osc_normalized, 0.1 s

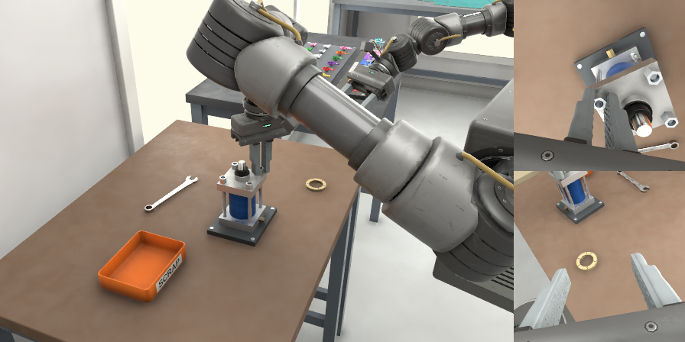R 513 -226 156, 22 84 -50, 97 -26 0, 66. L 528 94 133, 0 0 -100, 41 91 0, 12. Base. Camera -3 776 658, 53 -67 -53, -78 -62 0

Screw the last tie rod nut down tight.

[0.000, 0.000, 0.000, 0.000, 0.000, 0.000, -0.20, 0.000, 0.000, 0.000, 0.000, 0.000, -0.292, 1.00, 0.000, 0.000, 0.000]
